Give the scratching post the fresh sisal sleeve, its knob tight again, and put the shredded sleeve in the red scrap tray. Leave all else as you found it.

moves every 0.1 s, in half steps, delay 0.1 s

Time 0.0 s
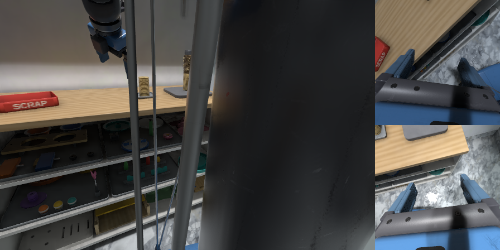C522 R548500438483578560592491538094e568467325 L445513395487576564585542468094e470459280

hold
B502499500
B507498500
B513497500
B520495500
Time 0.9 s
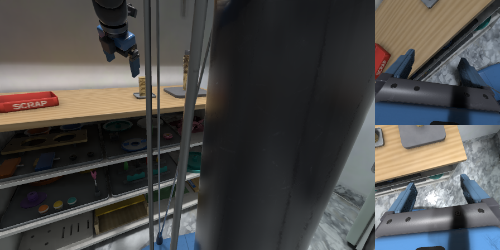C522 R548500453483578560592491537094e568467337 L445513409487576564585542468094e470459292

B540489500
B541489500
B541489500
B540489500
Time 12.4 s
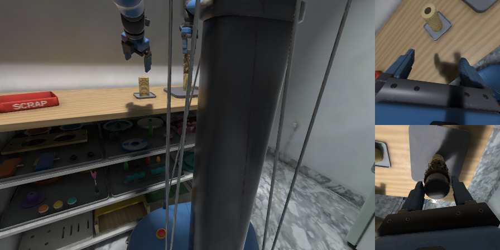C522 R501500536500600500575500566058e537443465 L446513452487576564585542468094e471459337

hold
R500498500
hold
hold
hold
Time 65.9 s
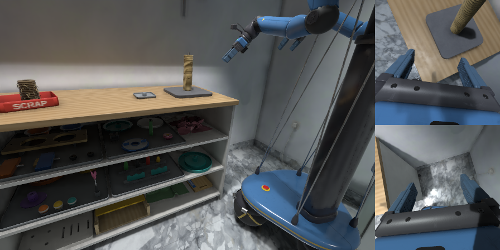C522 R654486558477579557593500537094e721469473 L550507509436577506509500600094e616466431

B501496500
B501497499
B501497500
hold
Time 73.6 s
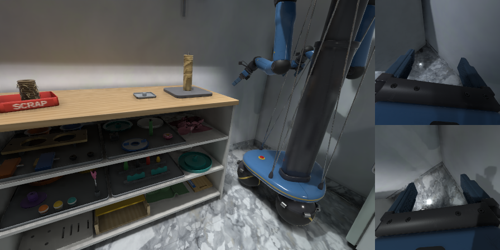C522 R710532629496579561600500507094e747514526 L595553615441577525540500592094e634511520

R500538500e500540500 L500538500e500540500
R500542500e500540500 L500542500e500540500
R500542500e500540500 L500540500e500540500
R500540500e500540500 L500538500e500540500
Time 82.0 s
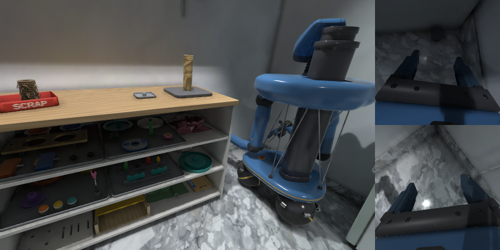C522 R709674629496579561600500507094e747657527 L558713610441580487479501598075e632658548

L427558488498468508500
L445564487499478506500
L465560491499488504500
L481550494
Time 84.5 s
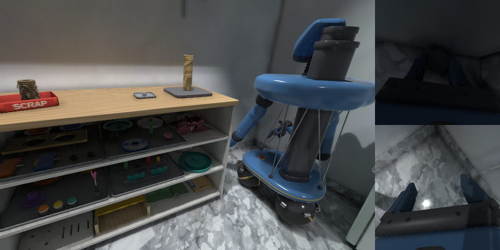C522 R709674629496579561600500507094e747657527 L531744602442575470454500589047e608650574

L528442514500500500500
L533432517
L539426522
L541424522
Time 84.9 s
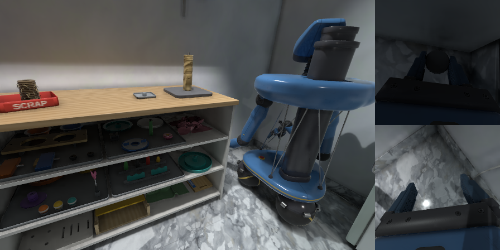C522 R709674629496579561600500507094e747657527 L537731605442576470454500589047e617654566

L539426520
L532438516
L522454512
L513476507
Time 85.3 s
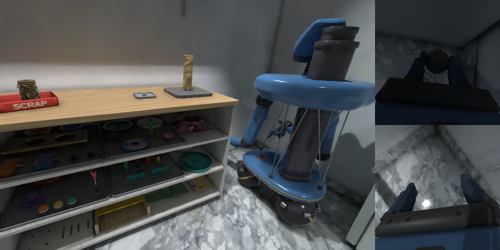C522 R709674629496579561600500507094e747657527 L545715609442576470454500589047e623656562

hold
hold
hold
hold
R500498500 L500496500
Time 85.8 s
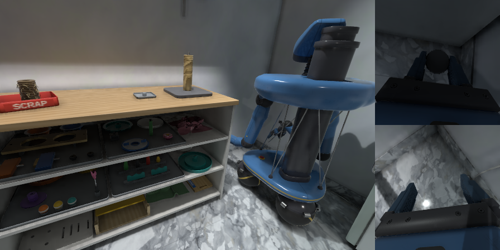C522 R709674629496579561600500507094e747657527 L547713610442575470454500589047e624656561

R500492500e500490498 L500490500e500490500
R500482500e500482498 L500484500e500482500
R500476498e500476498 L500478500e500476500
R500472498e500472498 L500472500e500472500
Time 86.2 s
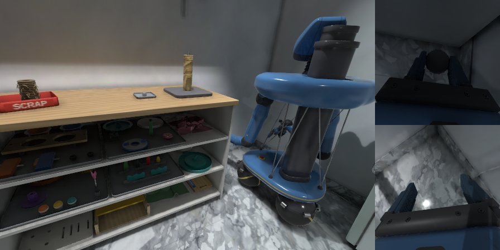C522 R709671629496579561600500507094e747655527 L547710610442575470454500589047e624654561

R500466500e500464500 L500464500e500464500
R500460500e500460500 L500458500e500460500
R500454500e500460502 L500454500e500460500
R500450500e497462504 L500450500e500460498
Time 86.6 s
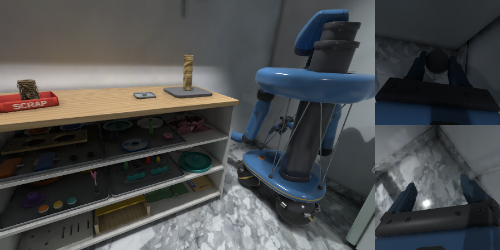C522 R709665629496579561600500507094e747647527 L547703610442575470454500589047e624647561

R500452500e497460504 L500452500e500460498
R500456500e500460502 L500456498e500460500
R500460500e500460500 L500460498e500460500
R500460500e500460500 L500460500e500460500
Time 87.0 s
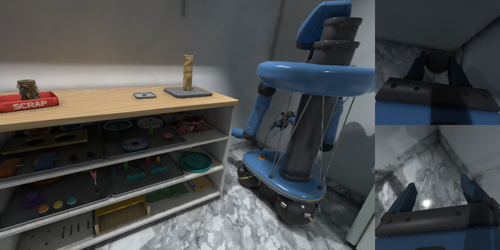C522 R709654629496579561600500507094e747639528 L547692610442575470454500589047e624638561

R500460500e500460500 L500460500e500460502
R500462500e500460498 L500462500e500460502
R500460500e500460500 L500460500e500460500
R500458500e500460500 L500456500e500460500
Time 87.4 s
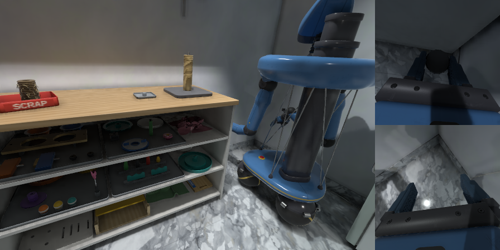C522 R709644629496579561600500507094e747630528 L547683610442575470454500589047e624629561

R500460500e500460500 L500458500e500460500
R500462500e500460498 L500462500e500460502
R500458500e500460500 L500458500e500460500
R500458500e500460500 L500458500e500460500
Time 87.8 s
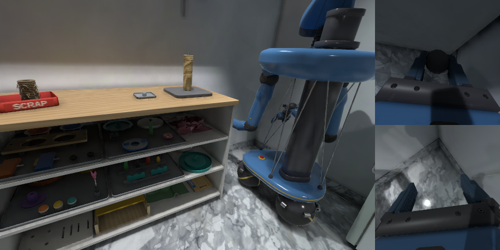C522 R709635629496579561600500507094e747621528 L547674610442575470454500589047e624620561

R500460500e500460500 L500460500e500460500
R500462500e500460498 L500462500e500460502
R500462500e500460498 L500460500e500460502
R500460500e500460498 L500460500e500460500
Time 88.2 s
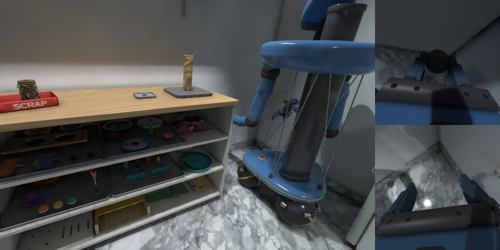C522 R709627629496579561600500507094e747612528 L547665610442575470454500589047e624611561

R500456500e500460500 L500458500e500460500
R500458500e500460500 L500458500e500460500
R500460500e500460500 L500460500e500460500
R500462500e500460498 L500460500e500460500
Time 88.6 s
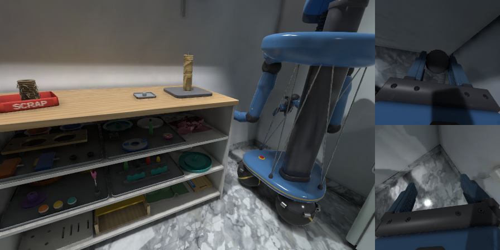C522 R709617629496579561600500507094e747603528 L547656610442575470454500589047e624602561

R500458500e500460500 L500458500e500460500
R500458498e500460500 L500458500e500460500
R500460500e500460498 L500460500e500460500
R500460500e500460500 L500460500e500460500
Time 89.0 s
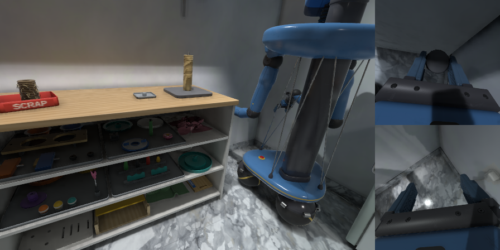C522 R709608629496579561600500507094e747594528 L547647610442575470454500589047e624594561

R502462500e500460498 L500460500e500460500
R500460500e500460498 L500460500e500460500
R500460500e500460500 L500460500e500460500
R500460500e500460500 L500460500e500460500
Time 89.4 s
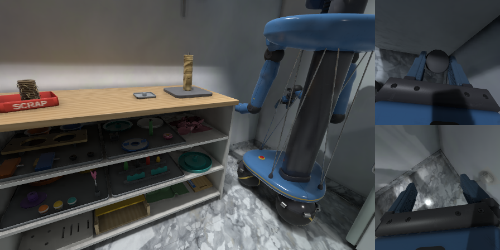C522 R710601629496579561600500507094e747585527 L547639610442575470454500589047e624585561

R500460500e500460500 L500460500e500460500
R500460500e500460500 L500458500e500460500
R500460500e500460500 L500458500e500460500
R500460500e500460498 L500460500e500460500
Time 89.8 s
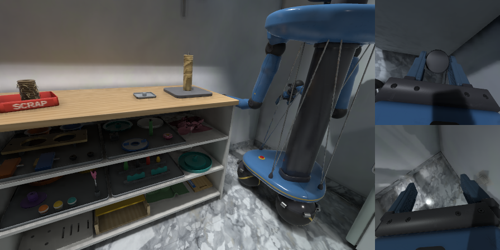C522 R709591629496579561600500507094e747576528 L547629610442575470454500589047e624576561

R500460500e500460498 L500460500e500460500
R500460500e500460500 L500460500e500460500
R500458500e500460500 L500458500e500460500
R500460500e500460498 L500462500e500460500
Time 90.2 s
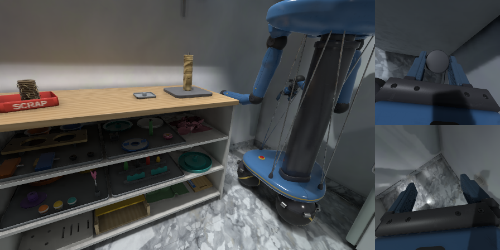C522 R709582629496579561600500507094e747567528 L547621610442575470454500589047e624567561

R500466498e503460496 L500466500e500460500
R500474498e503462494 L500474500e500462500
R500482500e501472496 L500480500e500474500
R500488500e500486500 L500486500e500486500
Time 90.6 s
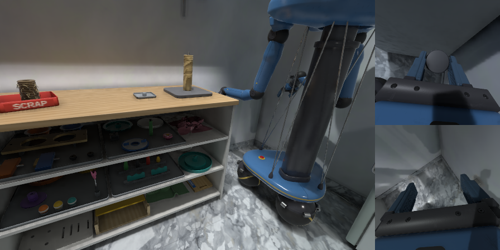C522 R709576629496579561600500507094e747559527 L546614610442575470454500589047e624558561

R500492500e500494500 L502492500e500496498
hold
L500498500
hold
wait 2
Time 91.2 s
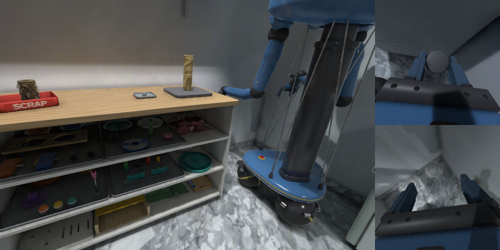C522 R709574629496579561600500507094e747557527 L547613610442575470454500589047e624556561

R500496500 L500496500
R500492500e500492500 L500490500e500492500
R500484500e500484500 L500484498e500484500
R500478500e500476498 L500476500e500476500
R500470500e500470498 L500470500e500470500
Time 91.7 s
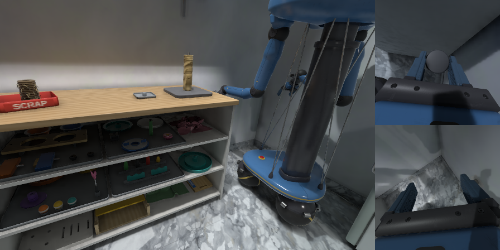C522 R709572629496579561600500507094e747555527 L547611610442575470454500589047e624554561

R500464500e500464498 L500464500e500464500
R500458498e500460500 L500458500e500460500
R500452498e500460502 L500452500e500460498
R500448500e497460504 L500448500e500460498
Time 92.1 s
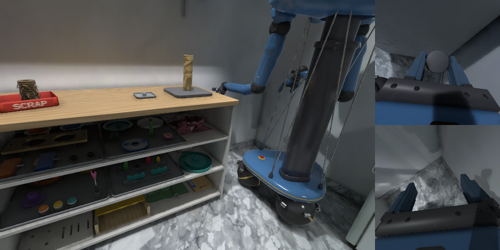C522 R709565629496579561600500507094e747547527 L547603610442575470454500589047e624547561

R500452500e497460504 L500452498e500460498
R502458500e500460500 L500458498e500460500
R502462500e500460500 L500460500e500460500
R500460500e500460500 L500460500e500460502
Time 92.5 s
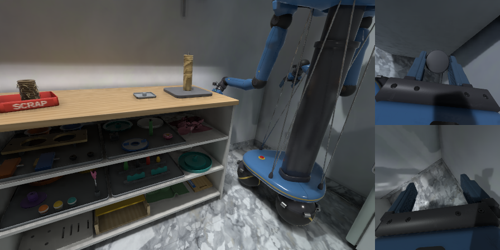C522 R710554629496579561600500507094e747539528 L547593610442575470454500589047e624538561

R500458500e500460500 L500458500e500460500
R500458500e500460500 L500458500e500460500
R500460500e500460500 L500460500e500460500
R500462500e500460500 L500462500e500460500
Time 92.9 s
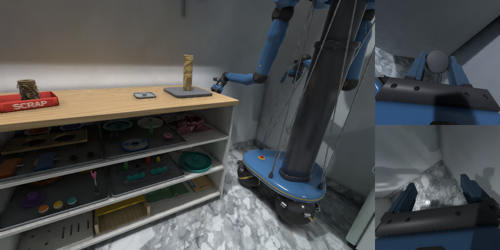C522 R710545629496579561600500507094e747530528 L547584610442575470454500589047e624529561

R500460500e500460500 L500458500e500460500
R500458500e500460500 L500458500e500460500
R500460500e500460500 L502460500e500460500
R500462500e500460498 L500462500e500460500
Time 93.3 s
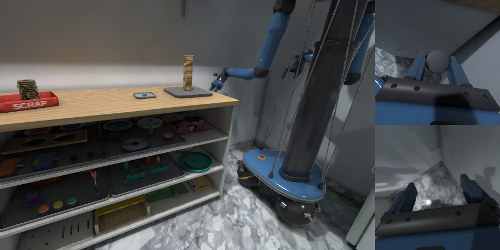C522 R710536629496579561600500507094e747521528 L546575610442575470454500589047e624520561

R500458498e500460500 L500458500e500460500
R500458498e500460500 L500456500e500460500
R500460500e500460500 L500460500e500460500
R500462500e500460500 L500462500e500460500
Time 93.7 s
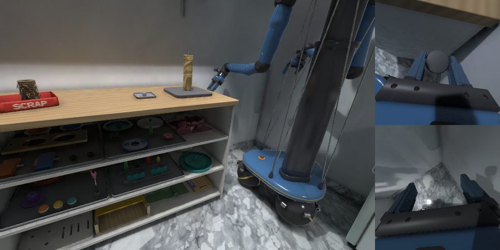C522 R710528629496579561600500507094e747512528 L547567610442575470454500589047e624511561

R500462500e500460500 L500460500e500460500
R500458500e500460500 L500458500e500460500
R500458500e500460500 L500458500e500460500
R500458500e500460500 L500458500e500460500
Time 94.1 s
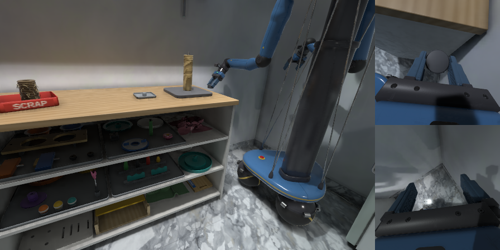C522 R710519629496579561600500507094e747503528 L547557610442575470454500589047e624502561

R500460500e500460500 L500460500e500460500
R500460500e500460500 L500460500e500460500
R500460500e500460500 L500460498e500460500
R500460500e500460500 L500458498e500460500
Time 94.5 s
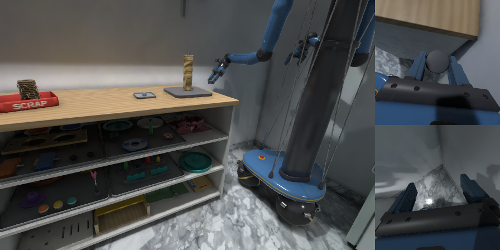C522 R709510629496579561600500507094e747494528 L546548610442575470454500589047e624494561

R500460500e500460498 L500460500e500460500
R500460498e500460500 L500460500e500460500
R500460498e500460500 L500458500e500460500
R500460500e500460500 L502460500e500460500
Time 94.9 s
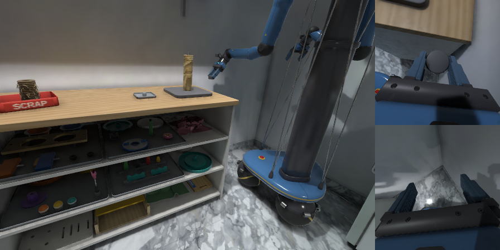C522 R709501629496579561600500507094e747485528 L546539610442575470454500589047e624485561

R500460500e500460500 L502462500e500460500
R500460500e500460500 L500460500e500460500
R500460500e500460500 L500460500e500460500
R500464500e500460498 L500464500e500460500
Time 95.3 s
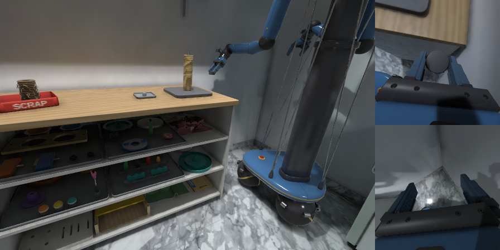C522 R709492629496579561600500507094e747476528 L547531610442575470454500589047e624476561

R500470500e503460494 L500470500e500460502
R500478500e503468496 L500476500e500468502
R500486500e500482498 L500484500e500482500
R500492498e500494500 L500492500e500494500
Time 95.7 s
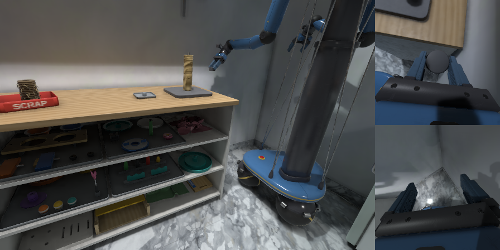C522 R709486629496579561600500507094e747468527 L547524610442575470454500589047e624468561

hold
hold
L499496496
L491488482
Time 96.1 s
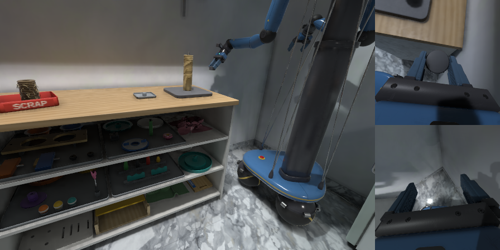C522 R709485629496579561600500507094e747467527 L547523610442575470454500589047e624467561

L483480462
L471470439502498498500
L462462421
L456458412500498498500
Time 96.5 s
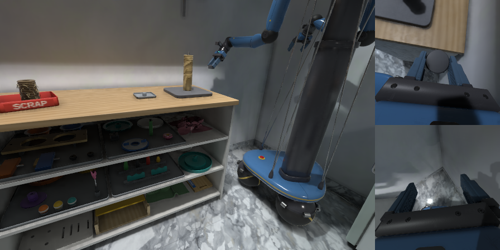C522 R709485629496579561600500507094e747467527 L544520604442576470454500589047e625468557

L455456408
L455454408
L456454410500500500500
L456454410
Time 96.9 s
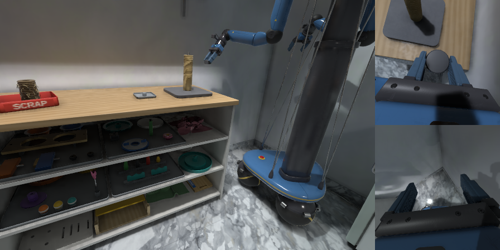C522 R709485629496579561600500507094e747467527 L533510582444577470453500588047e629468550

L455454408
L455454408498500502500
L454454410497500504500
L454456412
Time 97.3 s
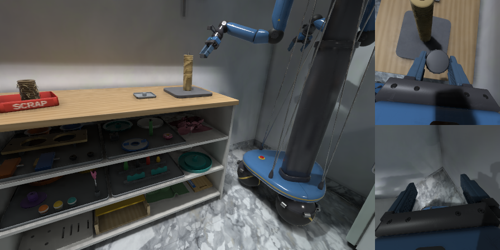C522 R709485629496579561600500507094e747467527 L523500562444577471453499588047e629468549

L459460419497500504500
L467468437
L478476457
L490486478
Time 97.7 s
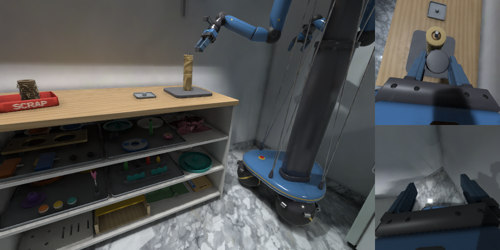C522 R709485629496579561600500507094e747467527 L515493546442576470454500589047e624468548

hold
hold
L500500502
L496500499
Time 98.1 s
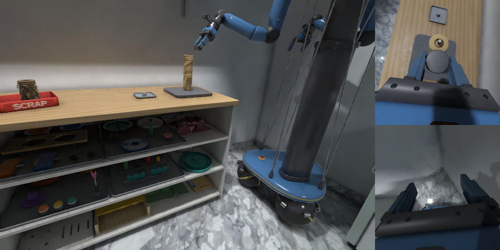C522 R709485629496579561600500507094e747467527 L513490542442576470453500589047e623468548

L481500492
R500500500 L465502483
L452506476
L448506476
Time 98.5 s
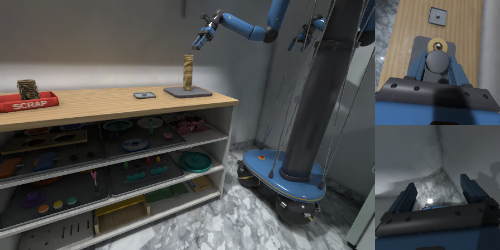C522 R710485629496579561600500507094e747467527 L509491540442576470453500588047e619467549

L457508480
L472510486
L487504491
hold
